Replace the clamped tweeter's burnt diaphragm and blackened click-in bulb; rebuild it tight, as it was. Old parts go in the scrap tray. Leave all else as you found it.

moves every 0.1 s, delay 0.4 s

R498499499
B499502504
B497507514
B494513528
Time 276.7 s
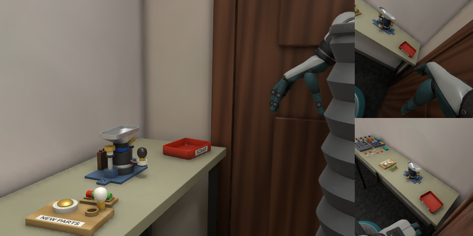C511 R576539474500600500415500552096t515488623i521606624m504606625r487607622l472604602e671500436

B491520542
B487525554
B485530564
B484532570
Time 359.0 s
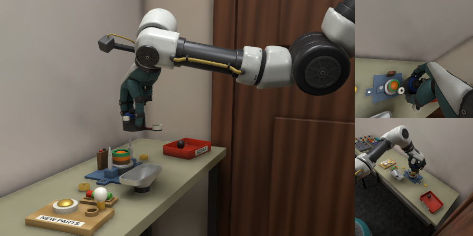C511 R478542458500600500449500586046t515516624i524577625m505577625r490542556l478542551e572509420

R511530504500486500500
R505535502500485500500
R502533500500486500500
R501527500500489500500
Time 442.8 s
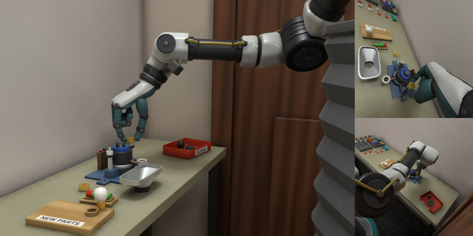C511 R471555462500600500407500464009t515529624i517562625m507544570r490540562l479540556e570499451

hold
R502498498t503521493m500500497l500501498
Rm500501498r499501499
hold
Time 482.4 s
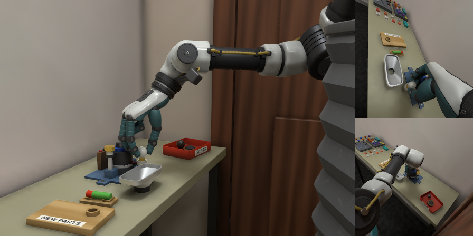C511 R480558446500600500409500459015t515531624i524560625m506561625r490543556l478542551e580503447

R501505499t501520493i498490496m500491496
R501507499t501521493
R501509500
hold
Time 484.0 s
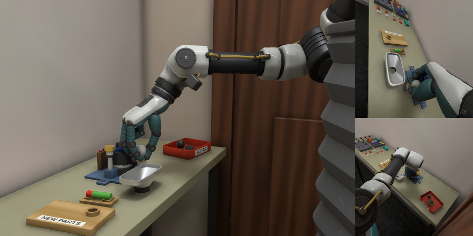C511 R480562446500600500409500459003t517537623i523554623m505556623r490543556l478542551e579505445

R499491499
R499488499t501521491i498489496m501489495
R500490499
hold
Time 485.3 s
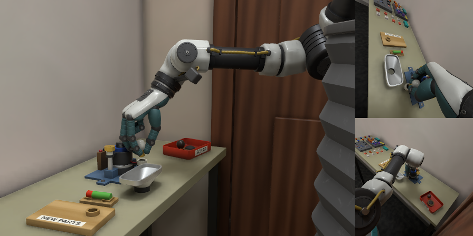C511 R480558446500600500409500459004t517538622i523556624m506558625r490543556l478542551e580503447

Rt499493501i501508501m500506500r500498506l501498505
Ri501503501m500502500r500497504
Rr500500505l500500502
R500498499l500501503
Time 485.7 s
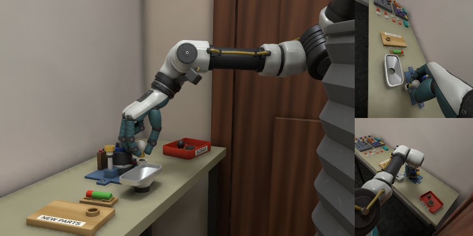C511 R480559446500600500409500459016t516532623i523562624m506564625r490542557l478541551e580503447

hold
Rt499500501r500500502l500500503
R500496499
R500494499
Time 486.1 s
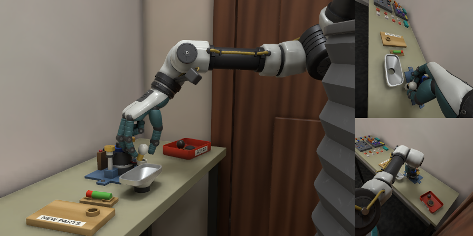C511 R480559446500600500409500459026t516526624i524567626m506568625r490540563l479539556e580503447

R500490499
R501487499
R501487500
hold
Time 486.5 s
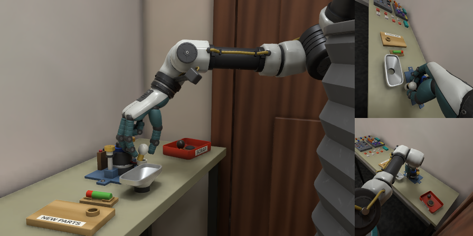C511 R480558446500600500409500459026t515526625i524567626m506568625r490540566l478539559e580503448

hold
hold
hold
hold
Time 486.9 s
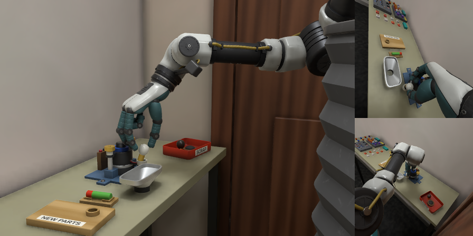C511 R480554446500600500409500459026t515526625i524567626m506568625r490540566l478539559e581500450

hold
Rt500505500i500496500m500497501
Rt500506500i500494500m500496501
Rt500506500i500494500m500495500
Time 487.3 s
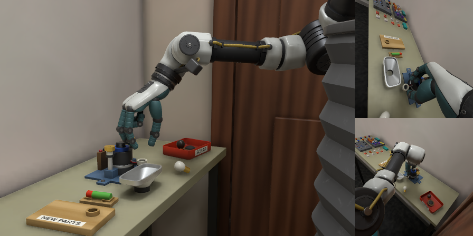C511 R480554446500600500409500459026t515526625i524567626m506568625r490540566l478539559e581500450

Rt500506500i500494500m500494500
Rt500505500i500494500m500494500
Rt500505500i500494500m500495500
Rt500506500i500494500m500494500
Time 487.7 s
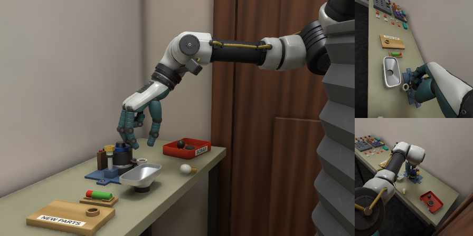C511 R480554446500600500409500459018t515531625i524563626m506565626r490540566l478539559e581500450

Rt500506500i500494500m500494500
Rt500506500m500494500
Rt500504499i499497499m500498499
Rt501509497i498495498m500496498r500500499l501500499
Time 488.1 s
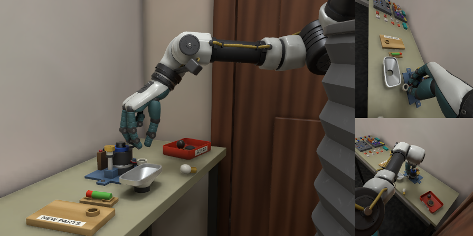C511 R480554446500600500409500459006t515537625i524556626m506558626r490540566l478539559e581500450

Rt501514495i498493497m500494497r500500497l501500497
Rt501510496i499494498m500495498
Rt501504499i500497499m500499499r500500497
R500500499r500500497l500500498
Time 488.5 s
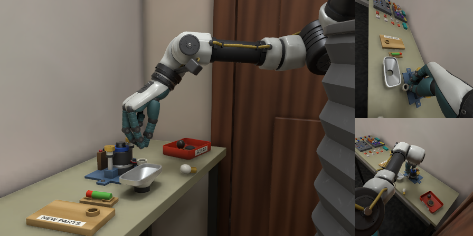C511 R480554446500600500409500459000t515542624i524551626m506553625r490540566l478539559e581500450

R500503499l500501498
R500507498r500501498
R500508498
R500507499
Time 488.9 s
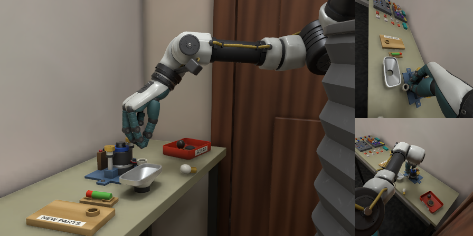C511 R480554446500600500409500459000t515543624i524551625m507552625r490540562l479539556e581501450

R500503499
hold
hold
R500501499
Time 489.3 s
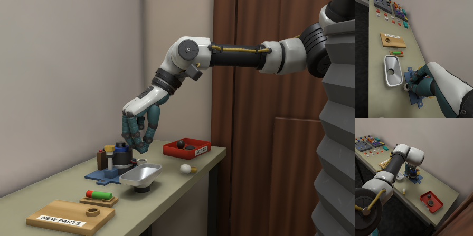C511 R481557446501600500409501459000t515543624i524551625m507552625r490541561l479540554e580502448

R500503499
R500503499
R500502499
hold
hold
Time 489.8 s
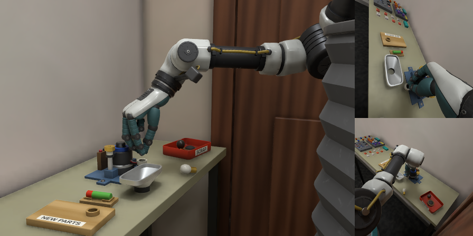C511 R481558446500600500409500459000t515543624i524551625m507552625r490541561l479540554e580503447

hold
R500500499
R500502499
R500503499
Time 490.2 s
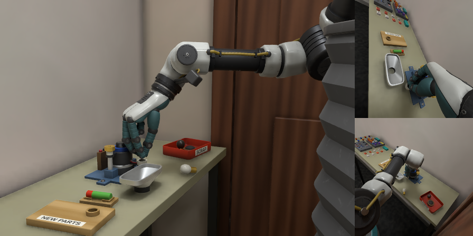C511 R480560446500600500409500459000t515543624i524551625m507552625r490541561l479540554e580503447

hold
hold
hold
R501490499
R501481499
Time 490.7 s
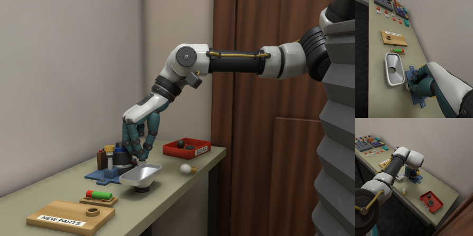C511 R480561446500600500409500459000t515543624i524551625m507552625r490541561l479540554e580504446

R500479499
R500485499
R500492499
hold
hold
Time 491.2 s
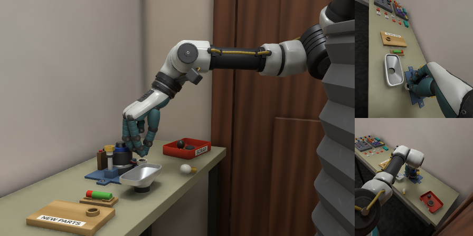C511 R481556446500600500409500459000t515543624i524551625m507552625r490541561l479540554e581501449

Ri499498499
Rt500498499i500502500m500503500r500500501l500500501
Rt500488501i500511501m500511501r500500502l500499504
Rt500482500i500517500m500516500r500498503
Rt500483500i500516499m500514500r500499503l500499504
Ri499510499
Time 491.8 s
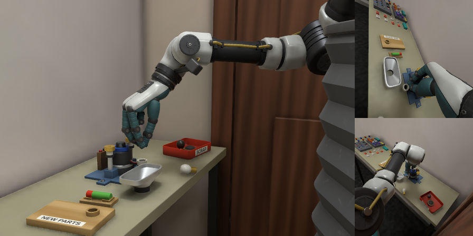C511 R481554446500600500409500459000t515543624i524551625m507553625r490541561l479540554e581500450

Rr500500502
Rr500501502
hold
hold
